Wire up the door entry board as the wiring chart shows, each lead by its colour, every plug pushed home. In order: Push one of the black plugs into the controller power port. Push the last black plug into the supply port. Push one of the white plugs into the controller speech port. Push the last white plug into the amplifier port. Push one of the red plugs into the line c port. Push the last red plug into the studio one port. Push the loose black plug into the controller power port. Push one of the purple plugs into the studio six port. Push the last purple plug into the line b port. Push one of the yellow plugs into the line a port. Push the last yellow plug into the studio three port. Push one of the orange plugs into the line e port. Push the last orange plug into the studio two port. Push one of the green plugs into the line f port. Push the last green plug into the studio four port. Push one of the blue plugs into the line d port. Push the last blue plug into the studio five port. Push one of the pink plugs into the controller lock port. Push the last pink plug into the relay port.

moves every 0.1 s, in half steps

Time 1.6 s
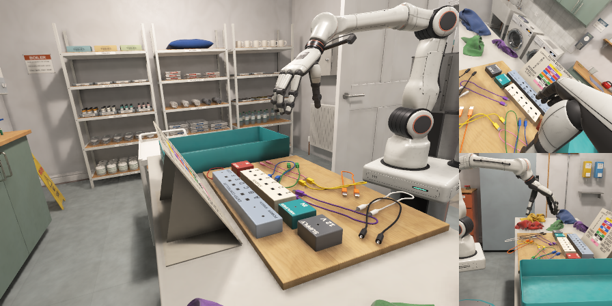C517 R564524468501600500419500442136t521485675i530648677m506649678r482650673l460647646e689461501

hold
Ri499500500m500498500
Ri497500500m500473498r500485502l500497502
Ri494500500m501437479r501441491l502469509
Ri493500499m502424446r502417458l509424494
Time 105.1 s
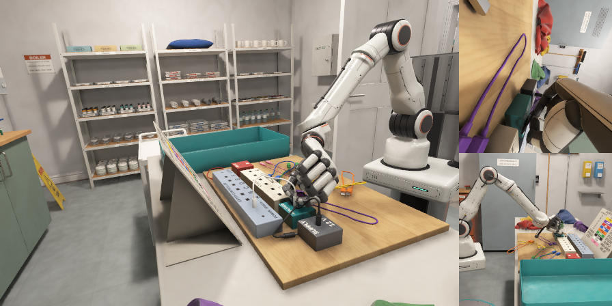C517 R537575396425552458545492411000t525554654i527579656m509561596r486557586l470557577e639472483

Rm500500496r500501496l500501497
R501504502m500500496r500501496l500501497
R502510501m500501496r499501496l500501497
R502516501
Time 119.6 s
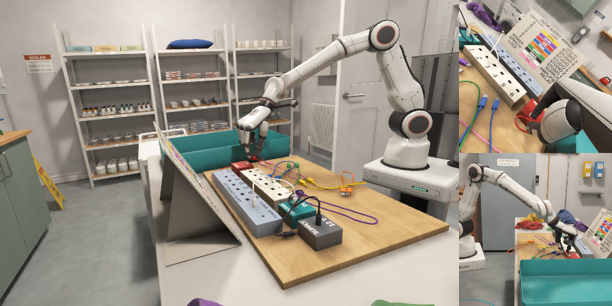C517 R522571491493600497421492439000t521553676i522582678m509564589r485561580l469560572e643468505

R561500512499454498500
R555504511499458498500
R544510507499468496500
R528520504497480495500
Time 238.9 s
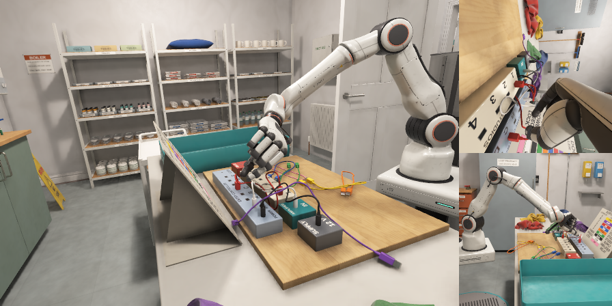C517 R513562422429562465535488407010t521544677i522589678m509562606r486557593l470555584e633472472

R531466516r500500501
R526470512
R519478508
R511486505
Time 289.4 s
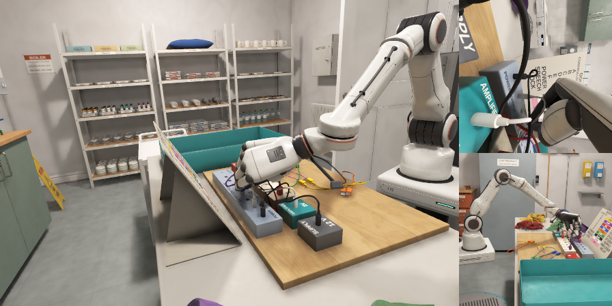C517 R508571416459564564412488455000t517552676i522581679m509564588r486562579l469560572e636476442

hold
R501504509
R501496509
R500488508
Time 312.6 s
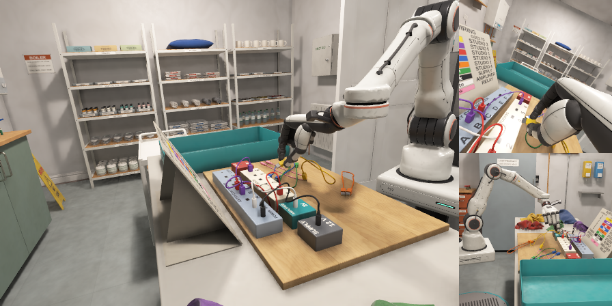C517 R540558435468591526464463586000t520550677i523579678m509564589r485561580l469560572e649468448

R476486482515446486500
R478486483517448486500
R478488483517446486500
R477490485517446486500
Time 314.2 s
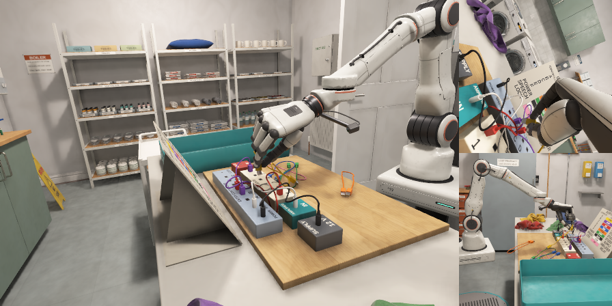C517 R521555419451583526424474441000t520550676i523579678m509564589r485561580l469560572e660463463

R490498493511466504500
R494496498504482501500
R496496501500490500500
R498498499502492501500
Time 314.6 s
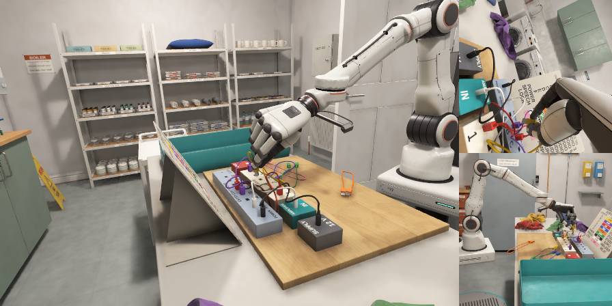C517 R519555417446581522437477426000t520550676i523579678m509564589r485561580l469560572e659463464

R498498499502490501500
R496496499501490502500
R496496499501492502500
R499500498501492502500
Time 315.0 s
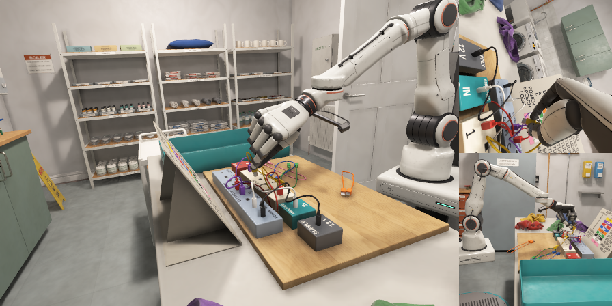C517 R518555417444580520442479421000t520550676i523579678m509564589r485561580l469560572e658463464

R499500498501490502500
R498498499503490503500
R498498499503490503500
R495502496507476504500
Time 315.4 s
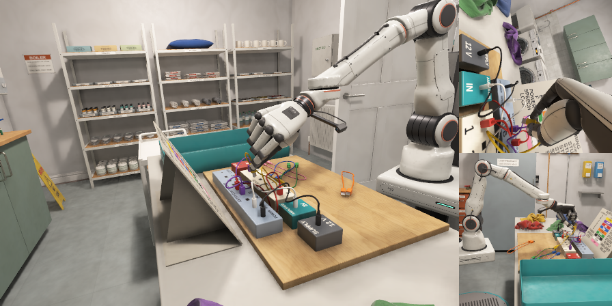C517 R517555415440578517451481415000t520550676i523579678m509564589r485561580l469560572e657463464

R490504491515460507500
R488506490516452509500
R488506492515450511500
R489510495513450512500
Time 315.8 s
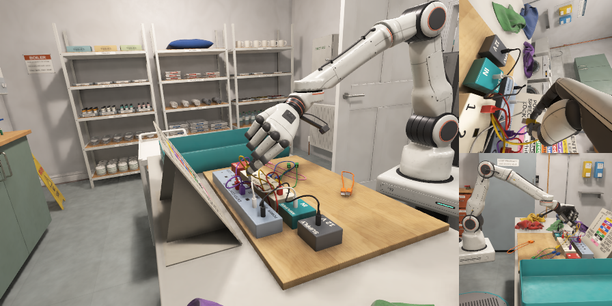C517 R513556412430572503486490402000t520550676i523579678m509564589r485561580l469560572e651465464

R491514495511456512500
R494522498507466511500
R496530499506474508500
R498534499503484505500
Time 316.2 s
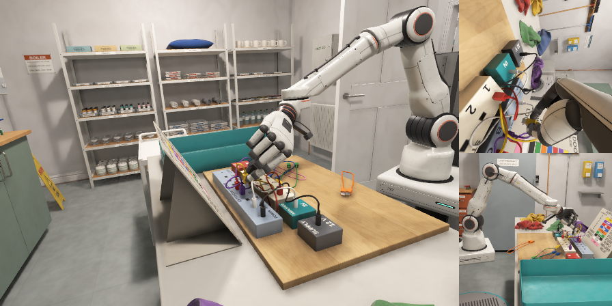C517 R512561411426567490510496401000t520550676i523579678m509564589r485561580l469560572e643468465

R500532500501492502500
R502528501
R502518501
R504510501
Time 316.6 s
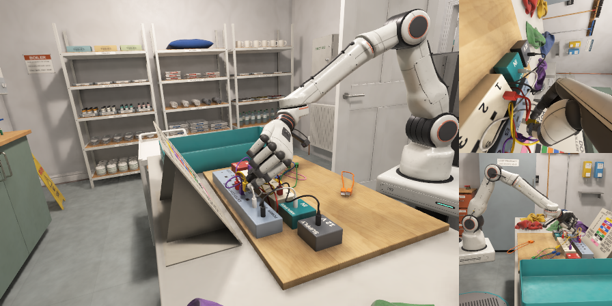C517 R511567411426566488512497401000t520550676i523579678m509564589r485561580l469560572e639469464

hold
hold
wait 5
R502502499498498499500
R502504499496498501500
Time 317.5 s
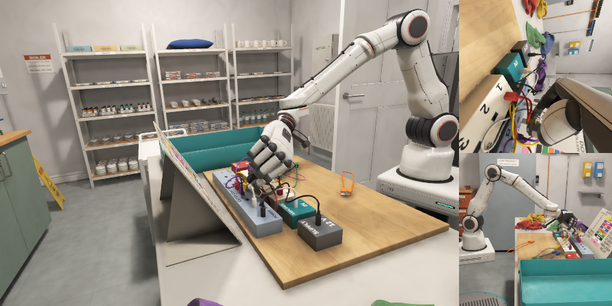C517 R512567411426566488513496401000t520550676i523579678m509564589r485561580l469560572e639470464

R502508501
R502508501498500501500
R502508501498500501500
R502506501
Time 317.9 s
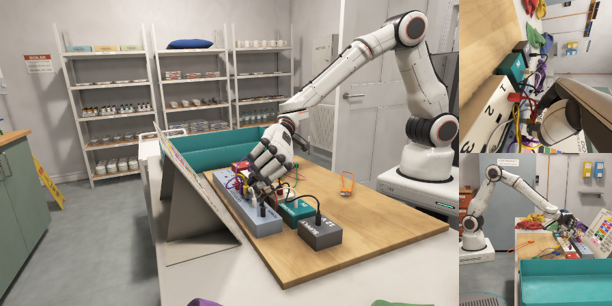C517 R512569410426566486513494401000t520550676i523579678m509564589r485561580l469560572e638470465

R502506501
R502506501
R502508501
R502508501
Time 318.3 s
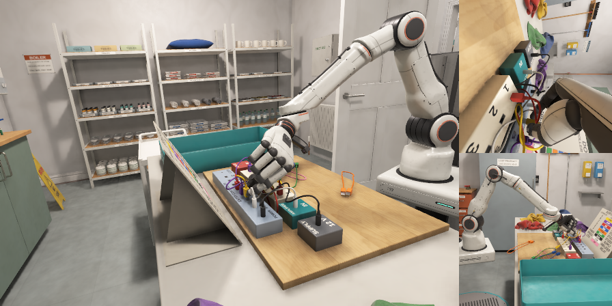C517 R512571410426565486513494401000t520550676i523579678m509564589r485561580l469560572e637470465

hold
hold
hold
R502512501496500499500t505529489i505472488m500500501l501500501
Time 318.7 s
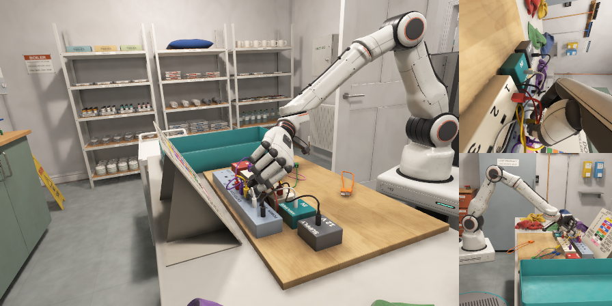C517 R512571410426565486513494401000t519550676i523579678m509564589r485561580l469560572e637471464

R501520502492500498500t506537484i506465483
R501524502t507538484i507464483
R499526502
R498530501500500500500i507463482m500500499
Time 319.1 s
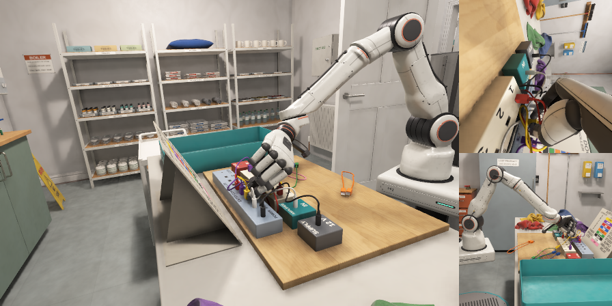C517 R512573410426565483513490401000t517553675i523580678m509564590r485561580l469560573e635471465

R498534501
hold
R496526501
R496516501
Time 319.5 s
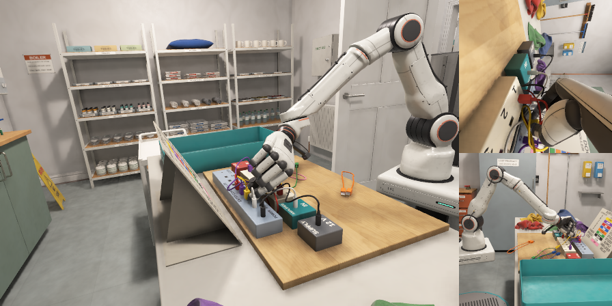C517 R513574411425564483513490401000t514554675i523580678m509564589r485561580l469560573e635472465

R496504501
R496504499
hold
R498506501
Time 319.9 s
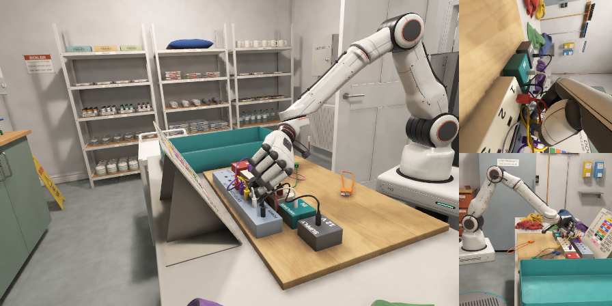C517 R512573411426565483513490401000t515553675i523580678m509564589r485561580l469560573e635471465

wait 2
R498504501
R499502502t510535486l500500499
Rt509525491i504473488m500500503r500499502l501499502
R499502502t507506498i500493496m500499506r501495505l501499505
Rt507493501i499507499m500498513r500497512l502495508
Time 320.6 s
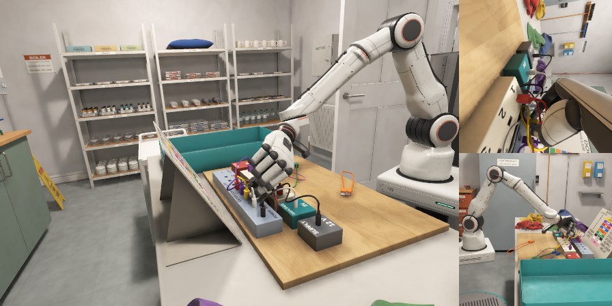C517 R513573411426565484513490401000t515553675i523581678m509563592r486559583l469559575e635471465

Rt507491502i499508500m500499507r500498510l501497509
Rt505492502i499509501
Ri499507501m499500503r500500503l500500503
Rt500499500m499500503l500500502
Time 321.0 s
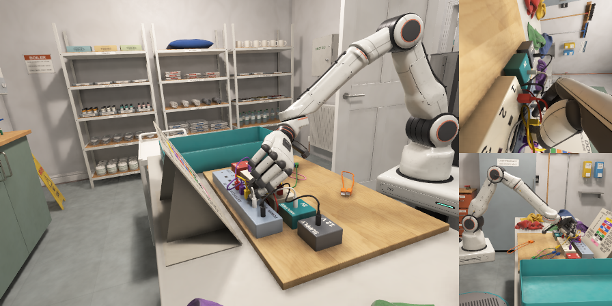C517 R512574411426565484513490401010t522544677i522590678m509562602r486557593l470555584e635471465

Rm500500503
Rt499499500m500500503
Ri499501501
R502498501500498500500i499500501
R499494504501488502500i500499500
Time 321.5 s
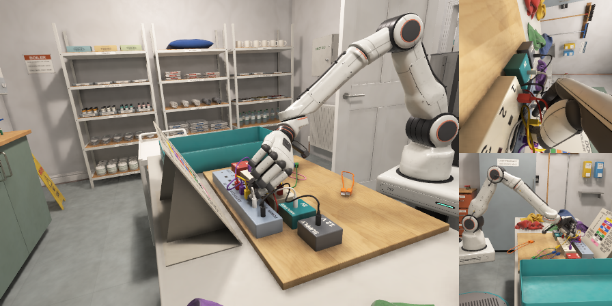C517 R512574411426565482515490402011t522544677i521591679m509562605r486557594l469555585e635472465

R498492508500476506500i500499500
R498492508500470508500i500499500
R495494509500470506500i500499500
R496496507501482504500t498497500
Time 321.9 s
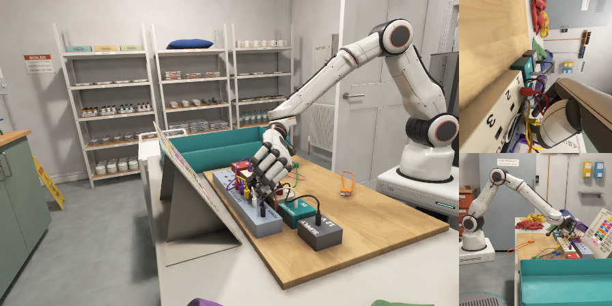C517 R512572411428561468535492407007t523547676i522590679m509562605r486557594l469555585e630474467

R499498504499494502500
Rt497495501
R498496501t497495501
Rt497498501i500495500
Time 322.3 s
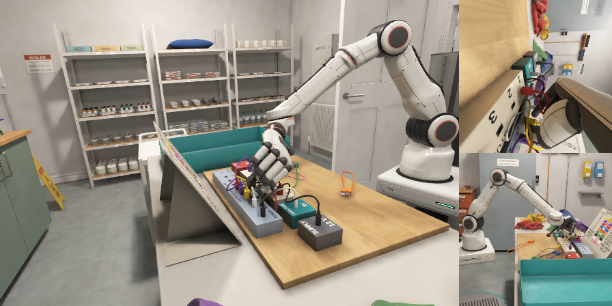C517 R512572411428561467536492407007t523547676i522589679m509562605r486557594l469555585e629475468

Rt498502501i500493500
Ri501493500
R499498502t499503500i501493499
Rt499504500i500498499
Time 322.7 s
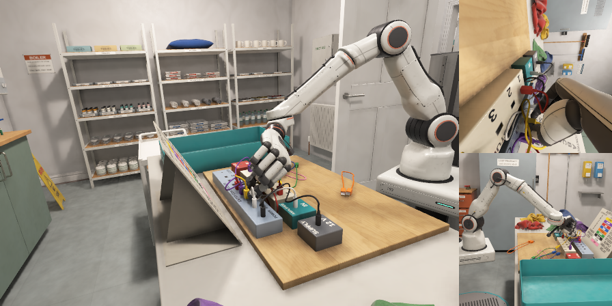C517 R511572411428561467536492407001t522550677i522582679m509562605r486557594l469555585e629475468

Rt500505498i501492497l501500499
Rt502519493i504478492m500500497r500501497l501501497
Rt503531487i506466485m500499495r500500496l501501496
Rt503524491i505473489r500500496l501501496
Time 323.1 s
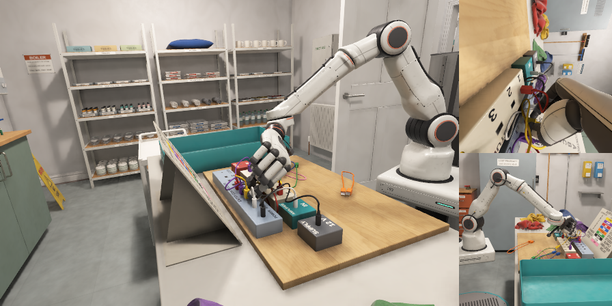C517 R511572411428561467536492407000t522552676i524581678m509562602r486557591l470556582e628475468

Rt501516495i502480493m500500495r500500496l501501496
Rt502520493i503476491m500500496r500500496l501501497
Rt502519493i503477491m500500496r500501496l500500497
Rt502515495i503482493m500500496r500501496l500500497
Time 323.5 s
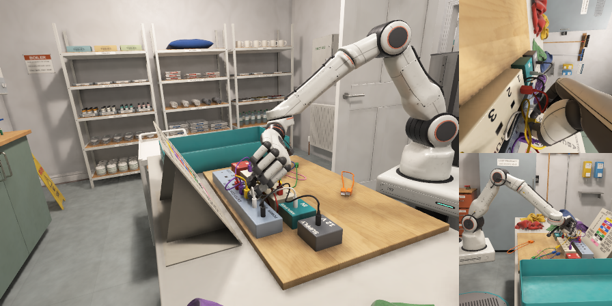C517 R511572411428561467536492407000t522552676i523581678m509562596r486558585l470557577e628475468

Rt502521493i503477491m500500496r500501496l500501497
R501504502496500499500t502516495i503483494m500500496r500501496l500501497
R501512504495500496500t502519493i503479492m500500496r500501497l500501497
R501518504497500497500t503523492i504475490m500501497r499501497l500501498
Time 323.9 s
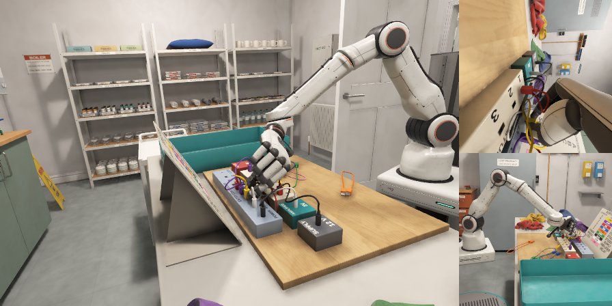C517 R511572411429561465536489407000t521552676i523581678m509562592r486559581l469558574e628476468

R499524502t504526490i505471488m500501497r499502498
R500528500t505529489i506468486m500501498
R498524499t506533487i505463483m500501499r500502499
R499518502t507534486i504462482
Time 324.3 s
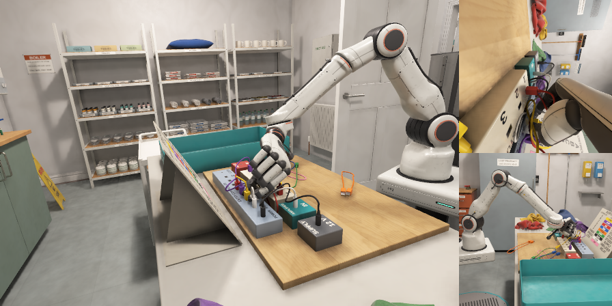C517 R512575412429561465536488407000t517554675i523581678m509564589r486561579l469559572e626477468

R498512501t508534486
R498498501i507461482
R500486500
R500486500
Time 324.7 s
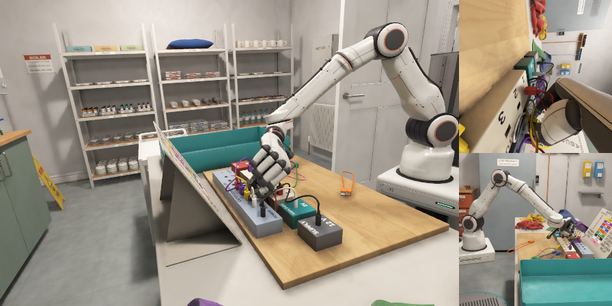C517 R512575412429562465536489407000t518553675i523581679m509564589r486561579l469559572e627477468

R499488502t508535485i507460481
hold
hold
hold
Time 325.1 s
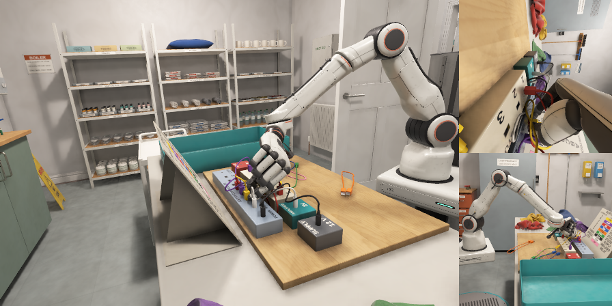C517 R512574411430562465536489407000t519553676i523580679m509564589r486561579l469559572e627476468

Rt507536485i507461481
Rt506527490i505471487m500500503r500499502l501499502
Rt504509497i501490495m500499506r500498505l501499505
Rt503496500i499504499m500498513r500497511l502496508
Rt502494501i499506500m500499507r500498507l501497509
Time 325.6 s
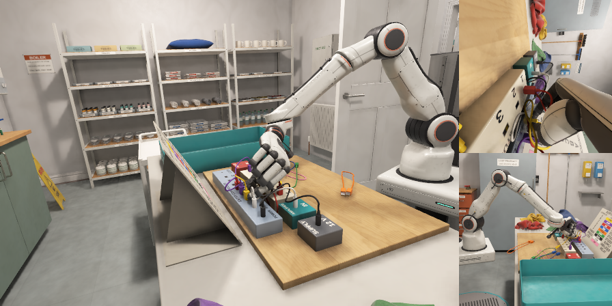C517 R511574412429561465536489407000t521551676i522582678m509562596r486558586l470557578e627476468

Rt500494501i499505500l500499506
R504496501t499494501m500500503r500500503l500500503
R509492505t499494501i500501500m499500503l500500502
R518482510m499500503r500500503
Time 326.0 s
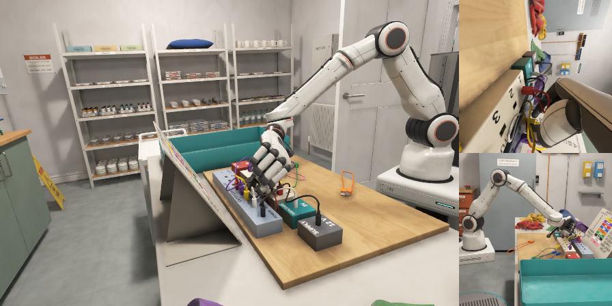C517 R512572412429561465536489407005t522548676i522587678m509562602r486557591l470555584e628475468

R529472515t498495501i500499500m500500503r500500502
R536466517
R538466518t500501500
R535468517t501503499
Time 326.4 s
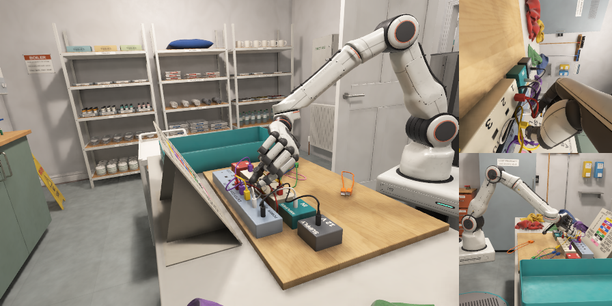C517 R519566415429561465536489407009t521544677i522586678m509562605r486557593l470555585e636471470

R528474513
R520482508t500502500
hold
R504496501
